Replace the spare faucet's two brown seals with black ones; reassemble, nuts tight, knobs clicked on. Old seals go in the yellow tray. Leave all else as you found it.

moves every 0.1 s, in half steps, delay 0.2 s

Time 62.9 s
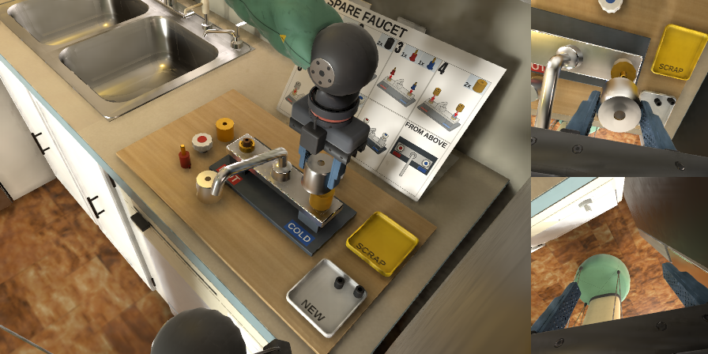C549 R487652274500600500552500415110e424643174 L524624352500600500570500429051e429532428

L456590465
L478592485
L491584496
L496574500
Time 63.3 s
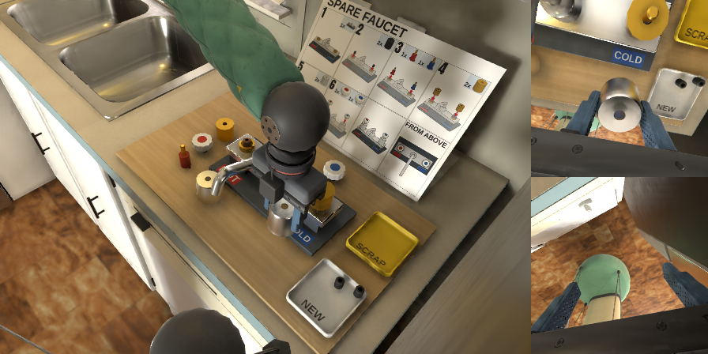C549 R486652274500600500552500415110e424643174 L511640341500600500570500429051e429541427

L496554498
L496536500
L496518500
L497508501500500500519
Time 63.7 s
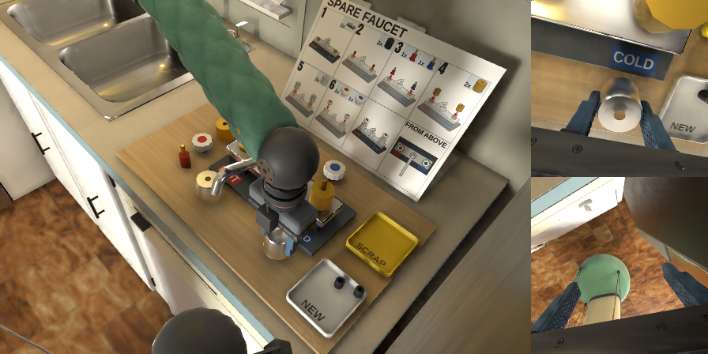C549 R487652274500600500552500415110e424643174 L510656341499600500570500429051e429551424

hold
hold
hold
hold
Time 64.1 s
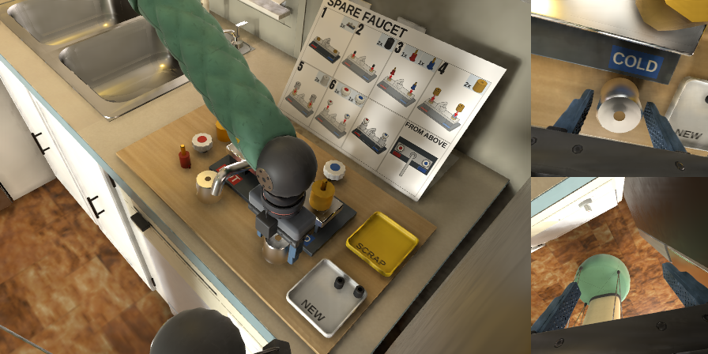C549 R487652274500600500552500415110e424643174 L510659341499600500570501429070e429553423

hold
L496486500
L496472500
L497442501e501470507
L497418501501500498490e503454510
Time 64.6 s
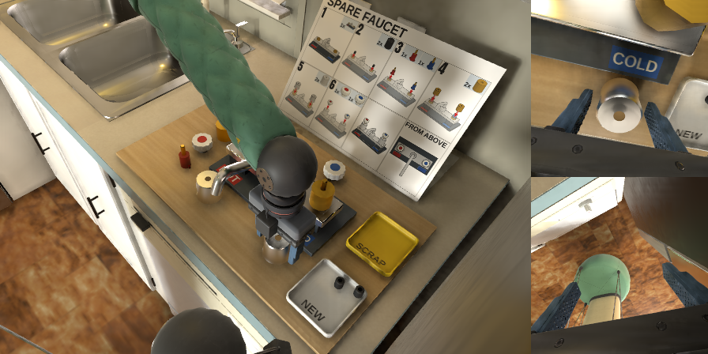C549 R487652274500600500552500415110e424643174 L510658341499600500570501429070e429552423

L506406507e503452510
L514412514500506500500e500454511
L534432533499536502500
L553460550499570502500
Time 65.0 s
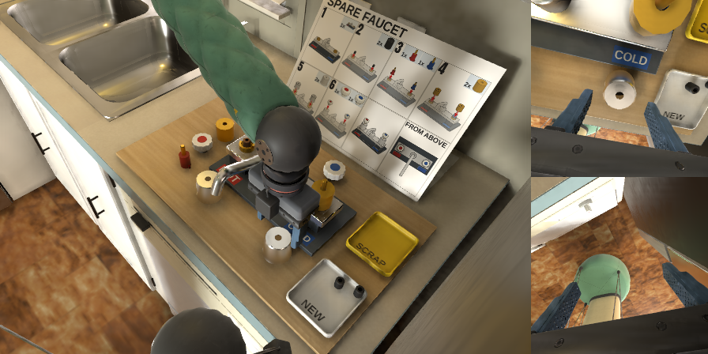C549 R487652274500600500552500415110e423642174 L510643341501600501570500429062e429543426

L562480555500586500500
L560490555500588500500
L552498547500576500500
L531506530501540498500
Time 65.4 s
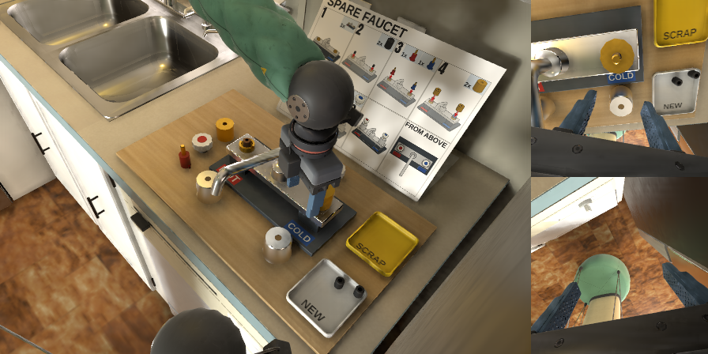C549 R487652274500600500552500415110e424642174 L523633352500600500525500403060e430536426

L513510516501512498500
hold
L499498502
hold
